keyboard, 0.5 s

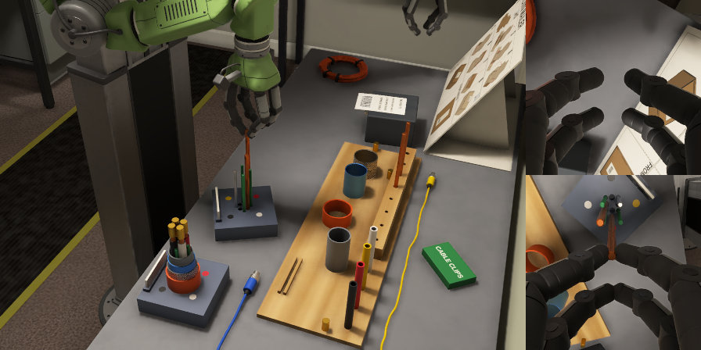R -18 620 960, 0 100 0, -78 0 63, 2, tips 18 -10 146, 18 8 147, -18 5 146, -18 -5 145. L 410 668 1502, 0 100 -1, 100 0 3, 15, tips 18 16 147, 18 -15 147, -18 -15 147, -18 15 147. Base. Camera 1626, 0 61 79, 100 0 0

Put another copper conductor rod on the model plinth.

R> a2 f12 s3 x2
